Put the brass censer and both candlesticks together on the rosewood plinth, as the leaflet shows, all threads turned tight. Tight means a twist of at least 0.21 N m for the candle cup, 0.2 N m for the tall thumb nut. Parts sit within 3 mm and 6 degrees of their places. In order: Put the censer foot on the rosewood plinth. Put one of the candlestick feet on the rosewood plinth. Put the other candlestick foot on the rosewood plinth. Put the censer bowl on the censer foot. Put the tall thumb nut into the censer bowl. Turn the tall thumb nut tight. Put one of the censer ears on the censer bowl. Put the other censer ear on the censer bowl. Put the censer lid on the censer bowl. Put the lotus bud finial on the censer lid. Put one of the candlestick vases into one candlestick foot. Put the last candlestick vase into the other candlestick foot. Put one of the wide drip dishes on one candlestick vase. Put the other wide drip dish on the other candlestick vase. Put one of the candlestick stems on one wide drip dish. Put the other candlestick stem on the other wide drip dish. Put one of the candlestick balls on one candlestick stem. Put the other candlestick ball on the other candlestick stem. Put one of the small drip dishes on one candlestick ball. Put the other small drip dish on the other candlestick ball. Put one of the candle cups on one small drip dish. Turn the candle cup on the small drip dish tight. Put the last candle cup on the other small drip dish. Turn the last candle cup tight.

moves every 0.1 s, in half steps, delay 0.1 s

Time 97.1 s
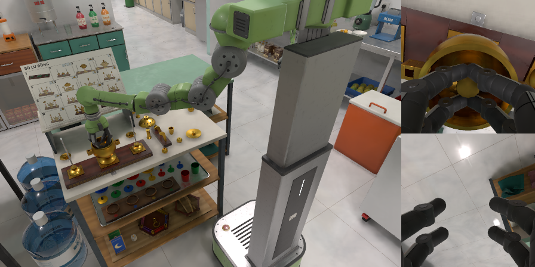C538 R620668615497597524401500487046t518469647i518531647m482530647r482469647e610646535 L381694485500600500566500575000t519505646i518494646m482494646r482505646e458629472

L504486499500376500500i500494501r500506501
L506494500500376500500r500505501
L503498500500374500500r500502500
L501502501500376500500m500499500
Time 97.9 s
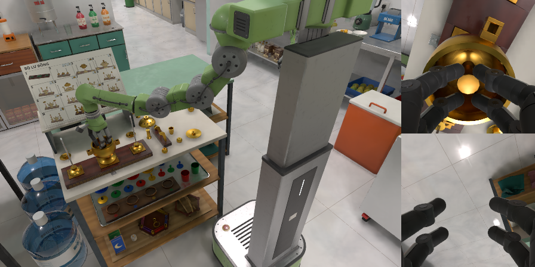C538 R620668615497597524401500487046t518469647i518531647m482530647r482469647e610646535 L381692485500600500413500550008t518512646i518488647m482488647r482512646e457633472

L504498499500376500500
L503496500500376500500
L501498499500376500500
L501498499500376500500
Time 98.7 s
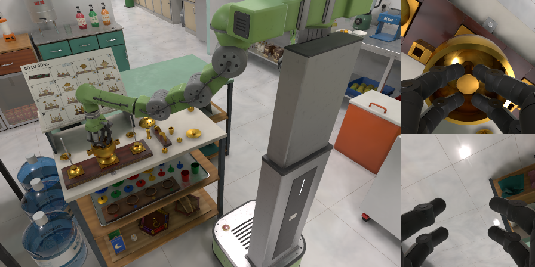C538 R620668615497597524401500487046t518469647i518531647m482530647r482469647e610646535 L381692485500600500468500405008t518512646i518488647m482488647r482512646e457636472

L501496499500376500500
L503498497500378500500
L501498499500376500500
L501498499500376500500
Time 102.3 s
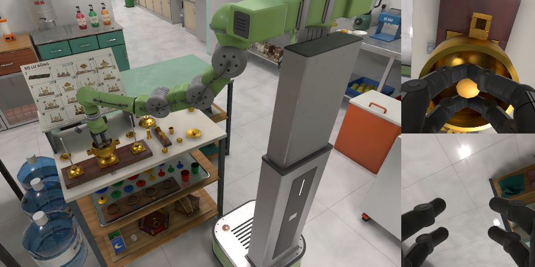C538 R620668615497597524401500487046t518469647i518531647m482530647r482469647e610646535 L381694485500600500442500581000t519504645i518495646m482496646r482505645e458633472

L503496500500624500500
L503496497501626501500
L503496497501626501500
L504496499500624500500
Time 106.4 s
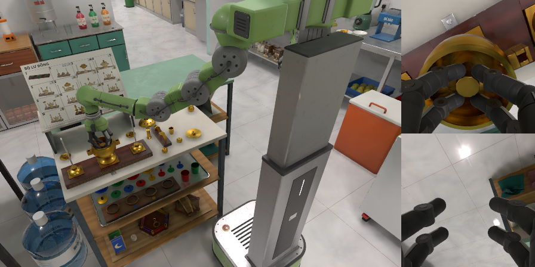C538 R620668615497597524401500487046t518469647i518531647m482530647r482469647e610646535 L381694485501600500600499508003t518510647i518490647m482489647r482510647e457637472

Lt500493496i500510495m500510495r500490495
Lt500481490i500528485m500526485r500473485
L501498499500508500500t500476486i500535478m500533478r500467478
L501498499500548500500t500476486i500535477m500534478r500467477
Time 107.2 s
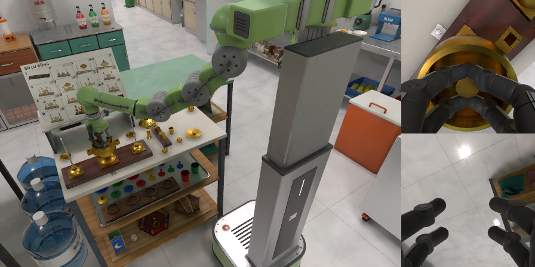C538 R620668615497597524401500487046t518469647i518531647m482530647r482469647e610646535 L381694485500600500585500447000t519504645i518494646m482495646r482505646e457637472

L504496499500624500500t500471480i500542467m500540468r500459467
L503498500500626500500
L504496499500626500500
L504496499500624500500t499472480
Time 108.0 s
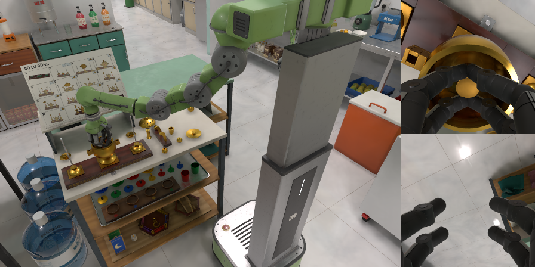C538 R620668615497597524401500487046t518469647i518531647m482530647r482469647e610646535 L381695485500600500432500427000t519503645i518494646m482495645r482504646e457635472

L504496499501626501500
L504496499501626501500
L504496499500624500500
L504496499500622500500
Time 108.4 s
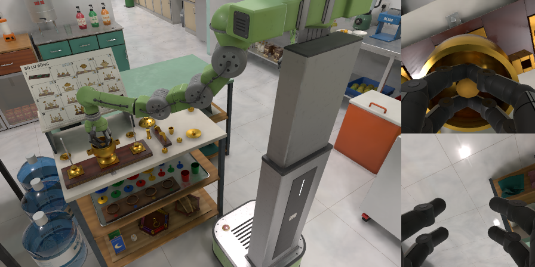C538 R620668615497597524401500487046t518469647i518531647m482530647r482469647e610646535 L381695485500600500400500496000t519503645i518494646m482495645r482504646e458634472

L504496499500624500500
L504496499500626500500
L504496499500624500500
L503496497501624501500
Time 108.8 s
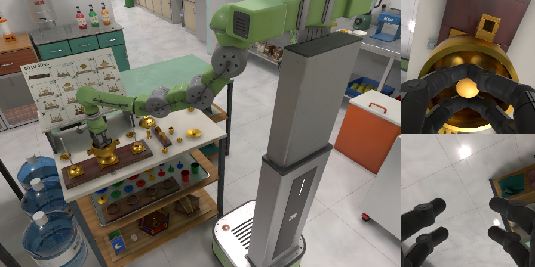C538 R620668615497597524401500487046t518469647i518531647m482530647r482469647e610646535 L381695485500600500433500574000t519503645i518494646m482495645r482504646e457632472

L503496497501624501500e500496500
L503496497500626500500
L503496497500626500500
L503496497500624500500
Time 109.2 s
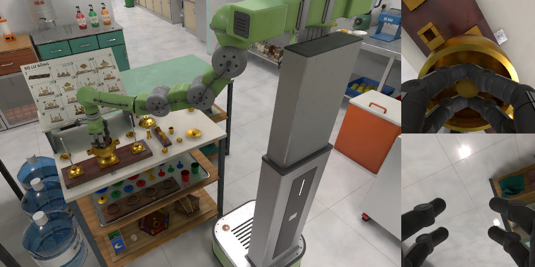C538 R620668615497597524401500487046t518469647i518531647m482530647r482469647e610646535 L381695485500600500515500599000t519503645i518494646m482495645r482504646e457631472

L503496497500616500500
L504496499500576500500
hold
hold
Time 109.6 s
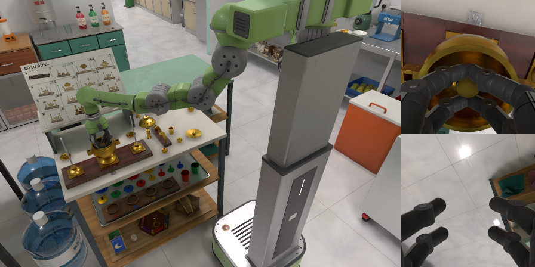C538 R620668615497597524401500487046t518469647i518531647m482530647r482469647e610646535 L381695485500600500579500562000t519503645i518494646m482495645r482504646e458629472

hold
L503496497500500500500t499475483i500539471m500537472r500463471
L503496497500492500500t499487492i500523486m500522487r500478486
L503490497500452500500t499503499i500502498m500501498r500499498
L503482497500406500500t499508502i500494501m500493501r500507501
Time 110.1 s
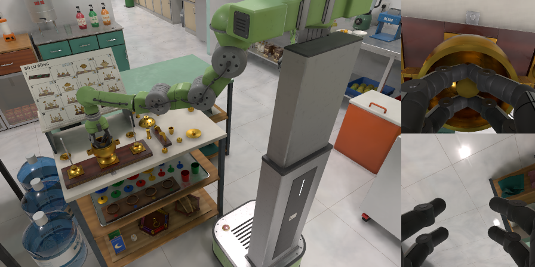C538 R620668615497597524401500487046t518469647i518531647m482530647r482469647e610646535 L381695485500600500579500561000t519504645i518494646m482495646r482505646e457629472

L503482497500380500500r500507501
L504488499499374501500t500504501i500494501
L504496499499374501500
L503498500500376500500i500499500
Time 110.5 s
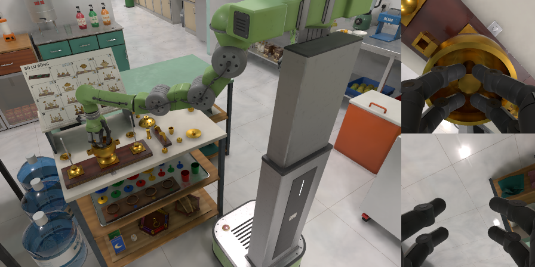C538 R621668615497597524401500487046t518469647i518531647m482530647r482469647e610646535 L381693485500600500506500600008t518512647i518488647m482489646r482511647e458631472

L500498500500376500500
L501500499500376500500
L503498500500374500500
L504498499500374500500
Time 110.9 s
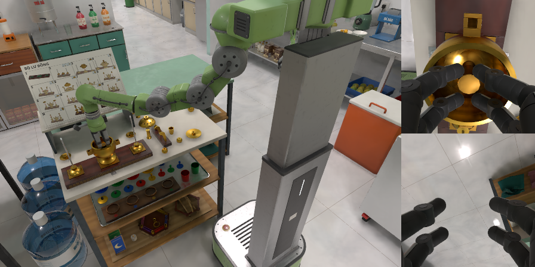C538 R620668615497597524401500487046t518469647i518531647m482530647r482469647e610646535 L381693485500600500435500576009t518512647i518488647m482488646r482512647e457632472

L503496500499376501500
L503498500500378500500
L501498499500376500500
L501498499500376500500
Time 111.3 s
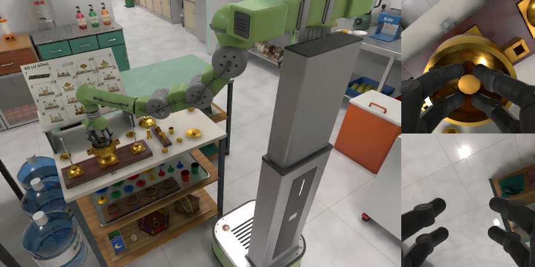C538 R620668615497597524401500487046t518469647i518531647m482530647r482469647e610646535 L381693485500600500400500497009t519512647i518488647m482488646r482512647e457634472

L501498499500376500500
L504498499500374500500
L503496497500376500500
L503498500500376500500
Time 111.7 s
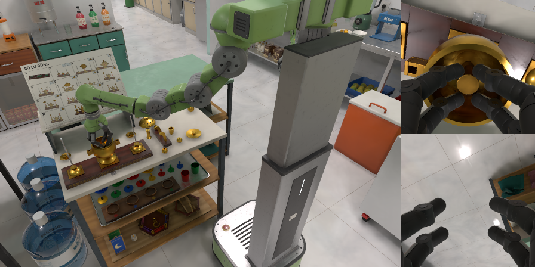C538 R620668615497597524401500487046t518469647i518531647m482530647r482469647e610646535 L381693485500600500439500421009t519512647i518488647m482488646r482512647e457636472

L501498499500376500500
L503498500500376500500
L501498499500376500500
L503498500500376500500
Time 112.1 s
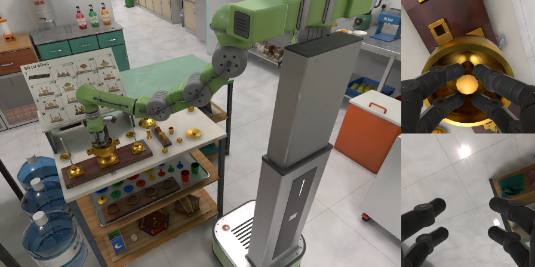C538 R620668615497597524401500487046t518469647i518531647m482530647r482469647e610646535 L381693485500600500522500402009t519512647i518488647m482488646r482512647e457637472

L501496499500376500500
L504500499500376500500
L501506499499374501500
L501512499499384501500t500497500i500503500m500502500r500497500
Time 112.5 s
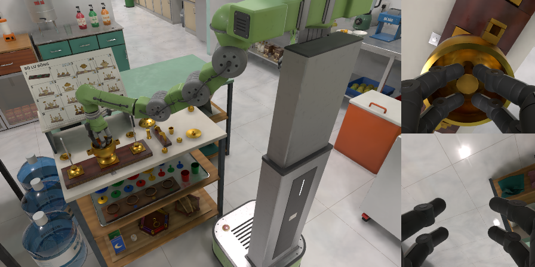C538 R620668615497597524401500487046t518469647i518531647m482530647r482469647e610646535 L381693485500600500589500455009t519512647i518488647m482488646r482512647e457637472

L501508499501426501500t500495500i500505500m500505500r500495500
L504502499501470501500t500495500i500505500r500495500
Lt500495500i500506500m500505500r500495500
Lt500494498i500509497m500508497r500492497
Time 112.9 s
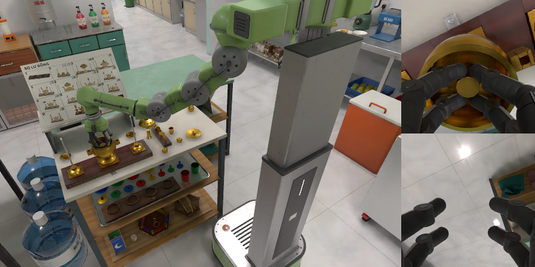C538 R620668615497597524401500487046t518469647i518531647m482530647r482469647e610646535 L381695485500600500600500509002t519508647i518491647m482491647r482508647e457638472

Lt500482490i500526485m500525486r500475486
L501498499500508500500t500476486i500535477m500534478r500466478
L501498499500550500500t500476485i500536476m500534477r500466477
L503496497500594500500t499479487i500534478m500532479r500468479
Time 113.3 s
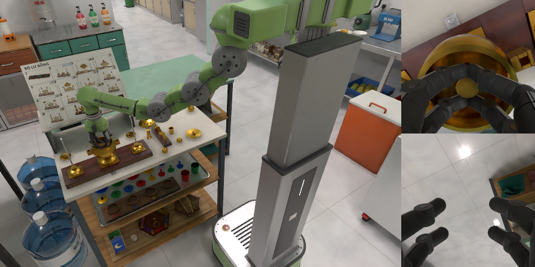C538 R620668615497597524401500487046t518469647i518531647m482530647r482469647e610646535 L381695485500600500600500508000t519504645i518494646m482495646r482505646e457638472

L504496499500618500500t499478487i500535477m500533478r500467478
L504498499500624500500t499476484i500538472m500536474r500464473
L504496499500626500500t499473481i500542468m500539469r500460469
L504496499500624500500t499472480i500543466m500541467r500459467
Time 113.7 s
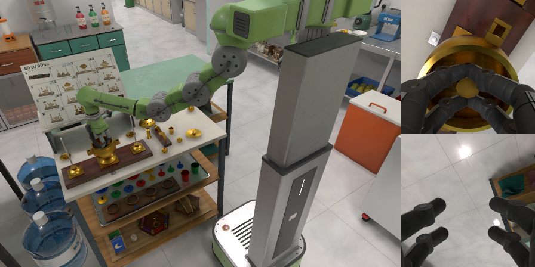C538 R620668615497597524401500487046t518469647i518531647m482530647r482469647e610646535 L381695485500600500578500437000t519503645i518494646m482495646r482505646e458638472

L504496499500624500500
L504496499500624500500
L504496499500626500500
L504496499500624500500
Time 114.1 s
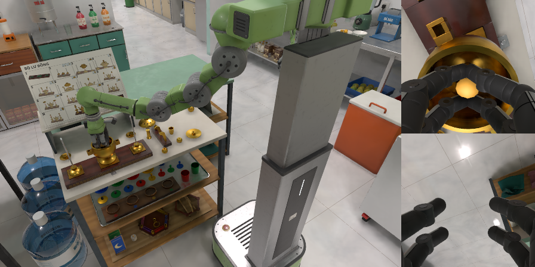C538 R620668615497597524401500487046t518469647i518531647m482530647r482469647e610646535 L381695485500600500501500400000t519503645i518494646m482495645r482504646e458637472

L504496499499624501500
L504496499499624501500
L504496499500624500500
L504496499500624500500
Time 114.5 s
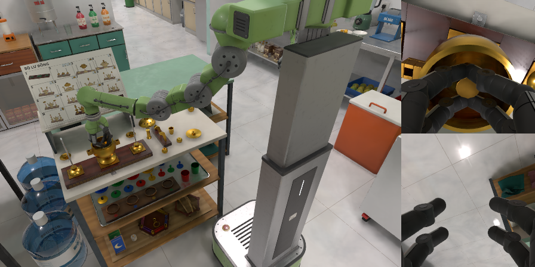C538 R620668615497597524401500487046t518469647i518531647m482530647r482469647e610646535 L381695485500600500424500435000t519503645i518494646m482495645r482504646e458636472

L503496497500624500500
L503496497500624500500
L503496497500624500500
L503496497499624501500
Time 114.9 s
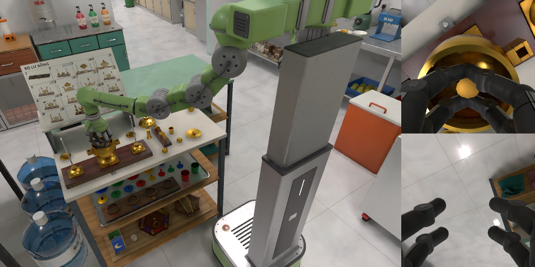C538 R620668615497597524401500487046t518469647i518531647m482530647r482469647e610646535 L381695485500600500402500518000t519503645i518494646m482495645r482504646e457634472

L503496497500624503500
L503496497501624501500
L503496497500626500500m500540468
L503496497500626500500t499475483i500541469m500538471r500461470
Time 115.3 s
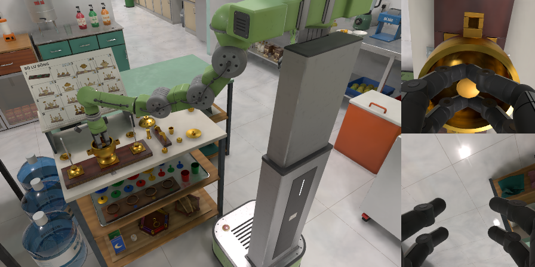C538 R620668615497597524401500487046t518469647i518531647m482530647r482469647e610646535 L381695485500600500461500592000t519502645i518493646m482496645r482505646e458632472

L503496500500626500500t499480488i500534478m500531480r500468479
L503498500500624500500t499481488i500533478m500530480r500469479
L504498502500624500500
L504498502500618500500
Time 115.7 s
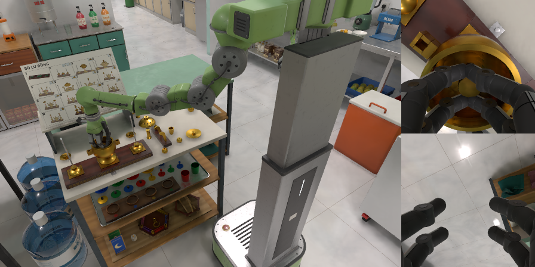C538 R620668615497597524401500487046t518469647i518531647m482530647r482469647e610646535 L381695485500600500536500593000t519502645i518493647m482495646r482505646e457630472

L506498500500576500500t499479487i500535476m500532478r500467477
L504498499500532500500t499477485i500539472m500536474r500463473
Lt499474482i500542468m500539470r500460469
Lt499473481i500544466m500540468r500458467
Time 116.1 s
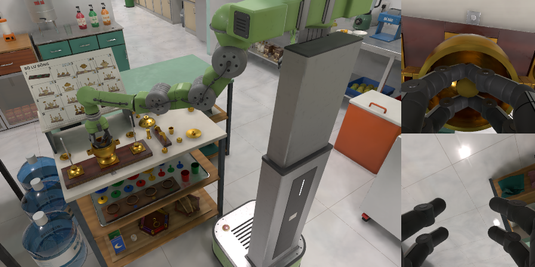C538 R620668615497597524401500487046t518469647i518531647m482530647r482469647e610646535 L381695485500600500580500560000t519502645i518493647m482496645r482505646e457628472

Li500543466r500459467
L504498499t499481488i500534477m500531479r500468478
L504498499501494501500t499497497i500514492m500510494r500488493
L504490499501460501500t499508502i500497500m500494501r500505500
L504482499500424500500t499507502i500498500m500495501r500504501
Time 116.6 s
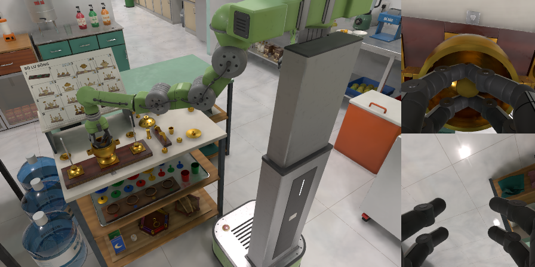C538 R620668615497597524401500487046t518469647i518531647m482530647r482469647e610646535 L381695485500600500580500561000t519503645i518493647m482496646r482506646e458629472

L504476499499404499500t499508502i500494500m500493501r500507501
L504476499500400497500r500504501
L504484499499400496500t500506500i500494500m500494500r500506500
L503492500499400493500
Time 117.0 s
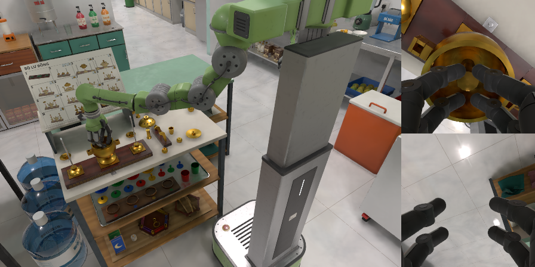C538 R620668615497597524401500487046t518469647i518531647m482530647r482469647e610646535 L382691485501600500531500595008t518512647i518488646m482489647r482512647e457629472

L503498500499402490500t500502500
L503498500502402490500
L503498500505400490500
L504498502506400492500
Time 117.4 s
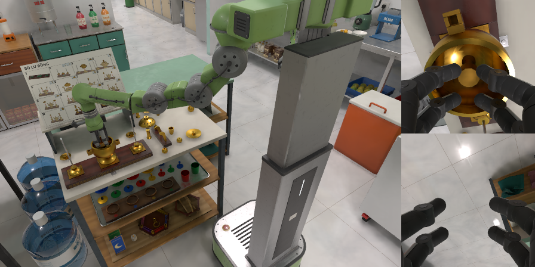C538 R620668615497597524401500487046t518469647i518531647m482530647r482469647e610646535 L382691485506600503462500592015t518516647i518485647m482485646r482515647e454628472

L503496500506400495500
L504496502507400496500
L501496501507400496500
L500498503510402496500
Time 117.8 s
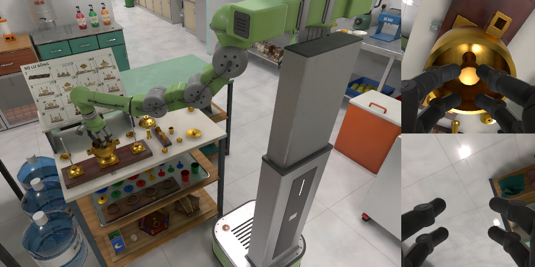C538 R620668615497597524401500487046t518469647i518531647m482530647r482469647e610646535 L382690486505599512410499545015t518516647i518484647m482485646r482516647e455631469

L499498501510400499500
L500498500508400500500
L499496499510400502500
L499498499510402505500
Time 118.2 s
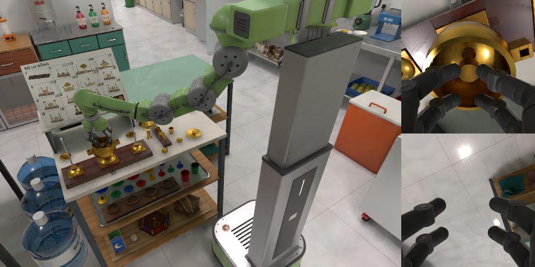C538 R620668615497597524401500487046t518469647i518531647m482530647r482469647e610646535 L381690487495598519403500475015t518516647i518484647m482485646r482516647e461639467

L499496499508402506500
L499496499507400505500
L497496497505398506500
L499498496505400509500
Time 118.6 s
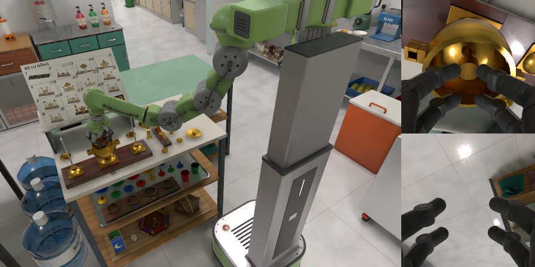C538 R620668615497597524401500487046t518469647i518531647m482530647r482469647e610646535 L380690486479597515442500419015t518516647i518484647m482485646r482516647e468646468

L500498494504400510500
L500498494501400510500
L500496494498400510500
L502496493497400508500
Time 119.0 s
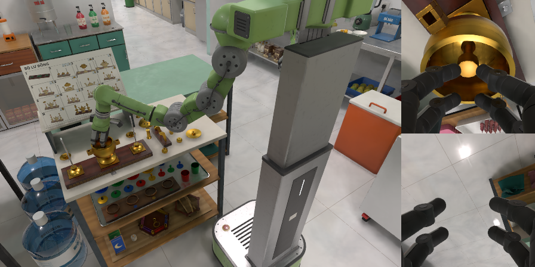C538 R620668615497597524401500487046t518469647i518531647m482530647r482469647e610646535 L379690485468595497509500400015t518516647i518484647m482485646r482516647e473650471

L503496492497400508500
L505498493495400507500
L506496495494400505500
L506496495494406505500
